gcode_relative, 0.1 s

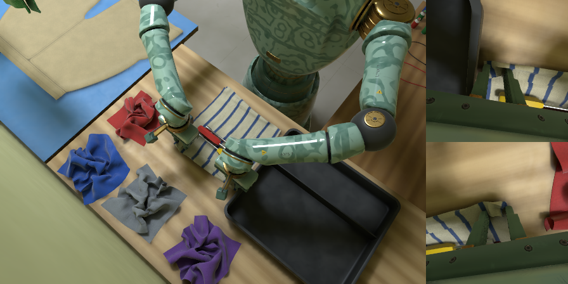R 594 -26 14, -1 2 -100, -1 -100 -2, 30. L 590 174 15, 0 1 -100, -1 -100 -1, 25. Base. Camera 856 304 933, -32 -26 -91, -65 76 1

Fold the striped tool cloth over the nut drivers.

T1 G91 G1 X0.0 Y0.0 Z0.0 A0.0 B0.0 C0.0 S23.8
T2 G91 G1 X0.0 Y0.0 Z0.0 A0.0 B0.0 C0.0 S20.6
